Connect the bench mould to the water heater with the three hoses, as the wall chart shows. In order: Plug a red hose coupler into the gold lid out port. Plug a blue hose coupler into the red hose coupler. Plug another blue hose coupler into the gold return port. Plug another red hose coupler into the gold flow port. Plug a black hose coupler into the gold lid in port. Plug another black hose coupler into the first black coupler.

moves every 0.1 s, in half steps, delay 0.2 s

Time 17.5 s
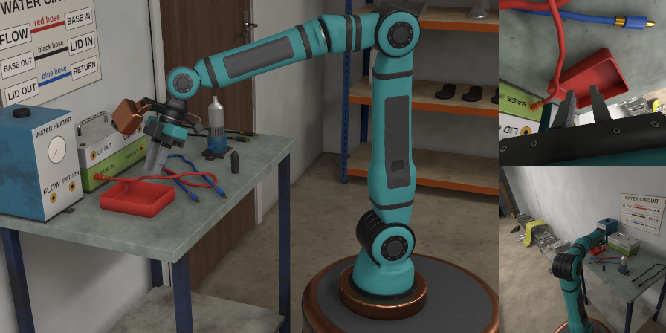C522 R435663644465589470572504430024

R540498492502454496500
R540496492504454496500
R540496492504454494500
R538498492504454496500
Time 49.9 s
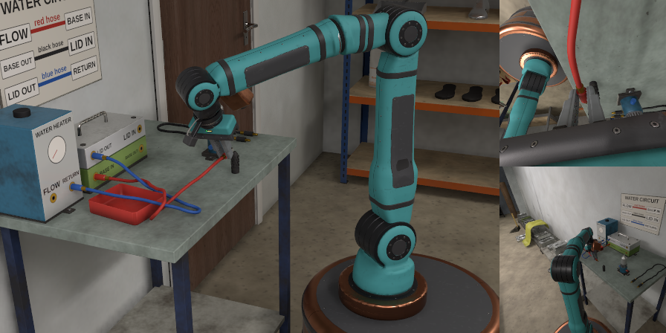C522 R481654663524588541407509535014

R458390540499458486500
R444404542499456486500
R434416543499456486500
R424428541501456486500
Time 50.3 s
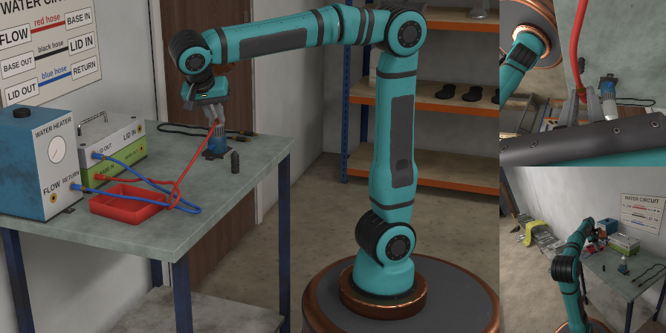C522 R474635669521587545402519511014

R420436539502454488500
R415442529502454488500
R413444521502454488500
R410448506504456488500
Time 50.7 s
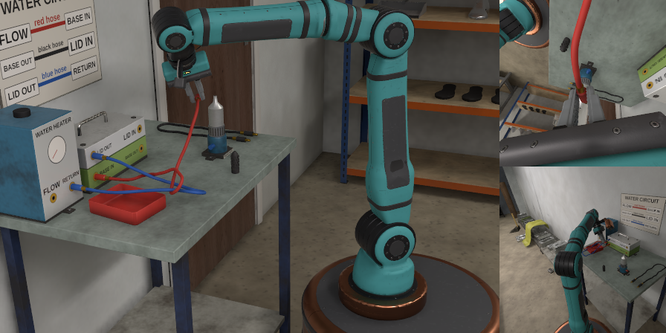C522 R460623675516585550405527484014

R408450496504456490500
R406452486506454490500
R405454476506454490500
R403456466506454490500
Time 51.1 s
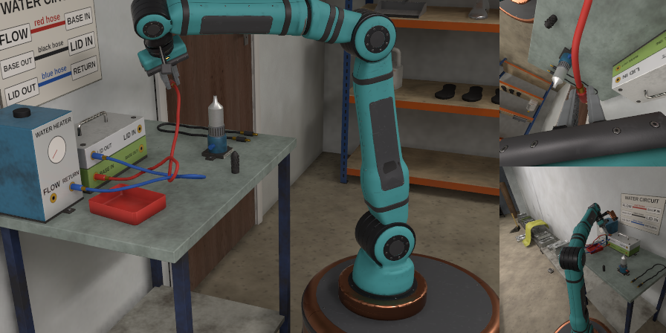C522 R444614675508583556415534461014

R402458456508456490500
R400462448508456490500
R400466438510456490500
R403474426510456490500
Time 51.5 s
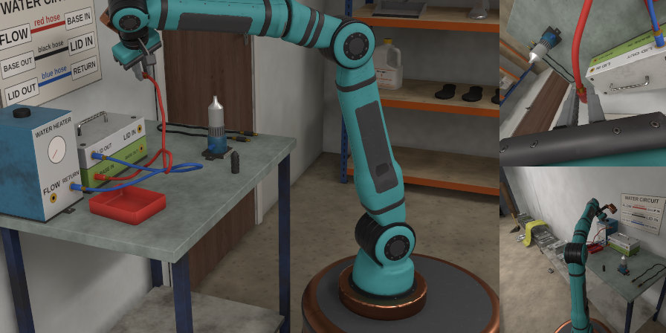C522 R426607668497580560431542441014

R409484414512460490500
R422502399514466491500
R436520391514472491500
R460540386514482491500
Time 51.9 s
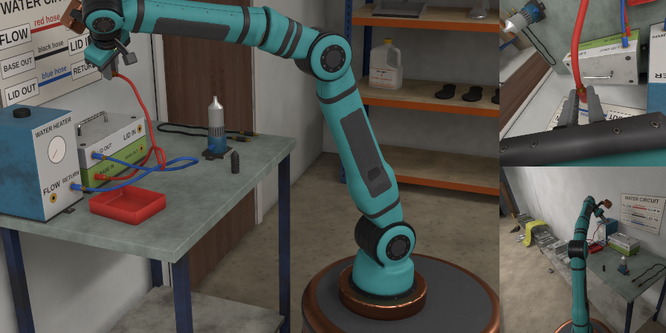C522 R411604655487576563448549430014

R480554387514490493500
R500568392514500493500
R512578396512504492500
R516586407512508492500
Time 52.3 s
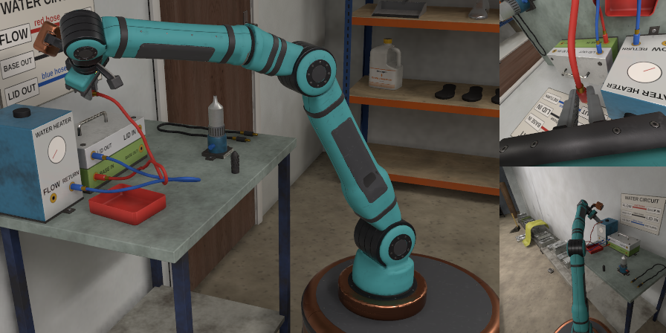C522 R404611635484571569458558431014

R513590416510506492500
R505594430510504492500
R496598444510500492500
R484600459512496492500
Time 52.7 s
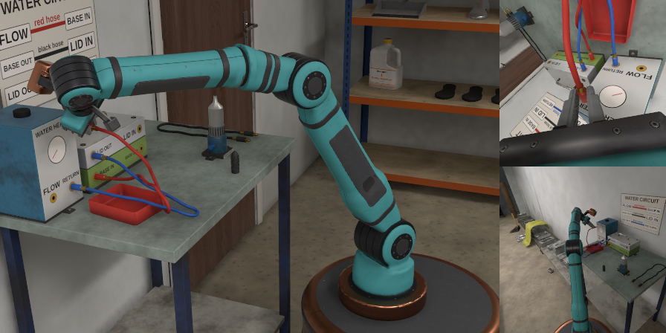C522 R406627618489565575459566437014

R477600473512492492500
R469598487510490494500
R464592499510488494500
R458586506508486496500
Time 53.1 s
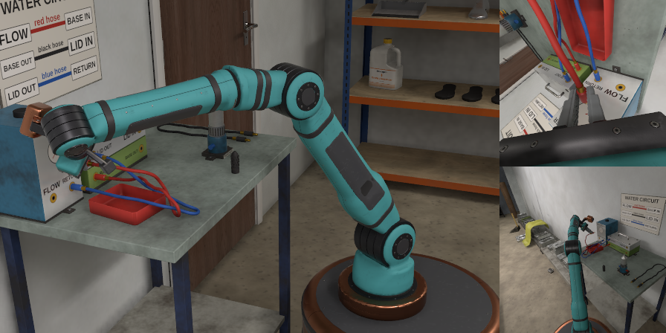C522 R402648611490559580464573442014

R455582514508484496500
R455578518508482496500
R457572520508484496500
R471550515506488498500
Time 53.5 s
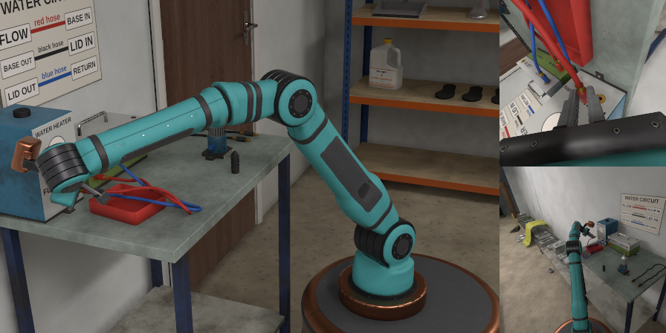C522 R395661612485555582471577443014

hold
hold
R502496502
hold
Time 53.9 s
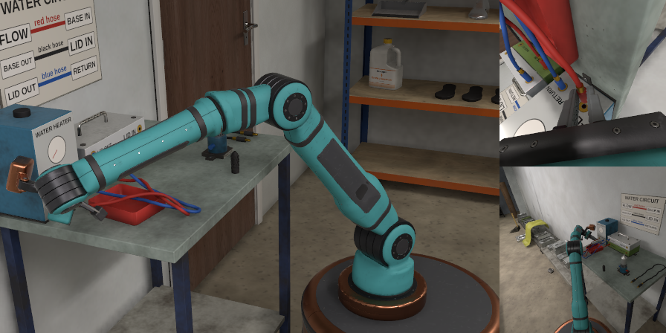C522 R390670614480552583476579444014

hold
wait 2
R502494500
hold
hold
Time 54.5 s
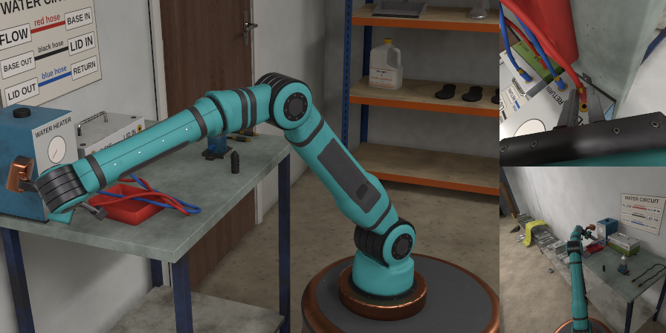C522 R390670614480553583476579444014

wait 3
R502496504
R500494506498504498500
R498492508498506498500
R496492510498508496500
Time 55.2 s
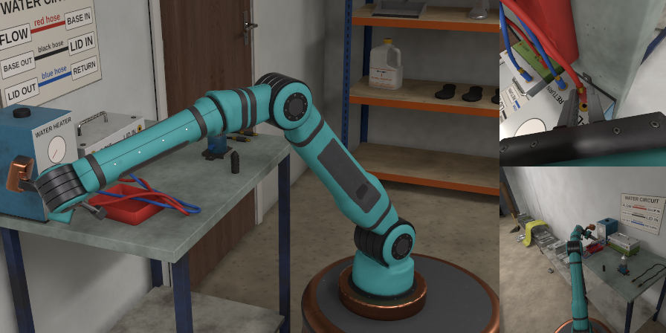C522 R390669614480553583476579444014

R496492510
R492494510
R492494508
R490496508
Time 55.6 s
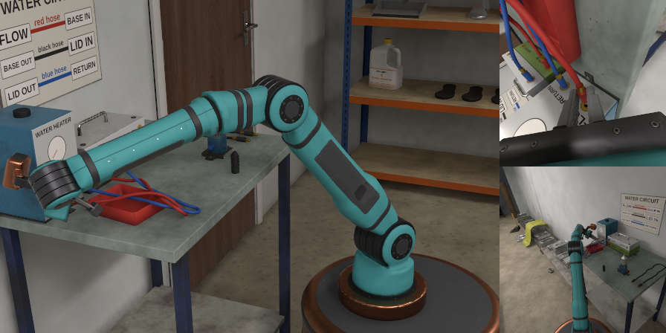C522 R389669615484554583476579444014

R490496508
R488496510
R488498510
R488498512
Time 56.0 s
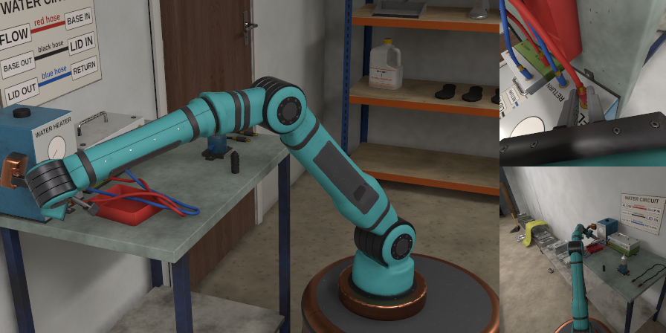C522 R387668616484554583476579444014

R486498511
R488498512500498502500
R486498511
R481498513
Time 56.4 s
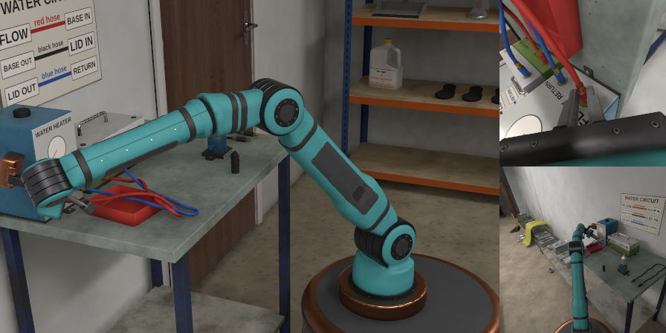C522 R385668617485554583476579444014

R481498513
hold
hold
R500498506
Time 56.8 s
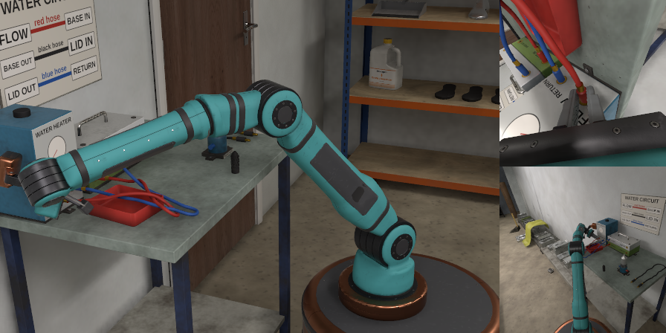C522 R384668617485554583476579444014

R508498502
R510498500
R508498502
hold
